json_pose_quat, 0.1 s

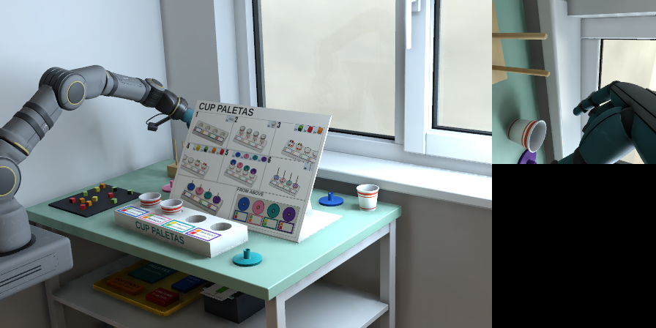R 696 -65 140, 10 -66 -75, 99 14 1, 46, tips 13 -1 105, 12 79 106, 5 37 62. Base. Camera -685 -1383 640, 72 63 -29, 64 -76 -6
{"arm": {"position": [0.696, -0.065, 0.140], "rotation": [0.272, 0.616, 0.703, -0.228], "gripper": 0.046, "thumb": [0.013, -0.001, 0.105], "index": [0.012, 0.079, 0.106], "middle": [0.005, 0.037, 0.062]}, "base": [0.000, 0.000, 0.000]}

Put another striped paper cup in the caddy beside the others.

{"arm": {"position": [0.734, -0.105, 0.110], "rotation": [0.330, 0.583, 0.691, -0.270], "index": [0.013, 0.080, 0.106], "middle": [0.005, 0.037, 0.061]}}
